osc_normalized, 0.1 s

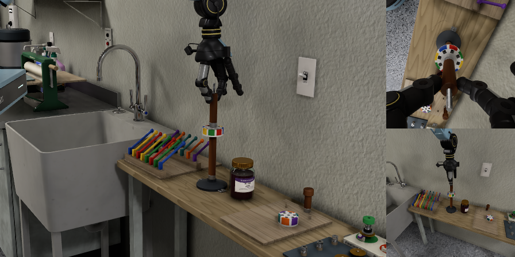R 761 168 304, 6 -2 -100, 69 73 2, 18, tips 0 -24 176, 30 94 176, 0 18 177, -30 102 174. Camera 579 -1423 612, 7 96 -25, 100 -7 1

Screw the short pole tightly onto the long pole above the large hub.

[0.005, 0.000, 0.000, 0.016, 0.012, -0.300, 0.96, 0.000, 0.000, 0.000, 0.000, 0.000, 0.000, 0.000, 0.000, 0.000, 0.000, 0.000, 0.000]
